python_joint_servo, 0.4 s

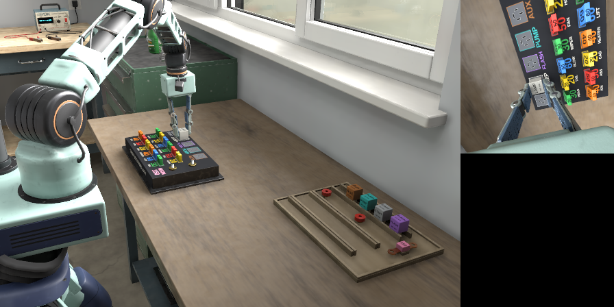R joints -39 58 21 65 -23 59 -28, 453 479 78, 4 -1 -100, -100 1 -4, 29. Torso joints 369. Base. Camera -14 -897 645, 38 83 -41, 91 -42 0
arm.servo_j([-0.676, 1.021, 0.358, 1.133, -0.396, 1.038, -0.489])
arm.gripper.move(0.029)
torso.move(0.369)
base.move(0.000, 0.000, 0.000)

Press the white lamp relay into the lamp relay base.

arm.servo_j([-0.675, 1.017, 0.358, 1.138, -0.396, 1.038, -0.489])
arm.gripper.move(0.043)
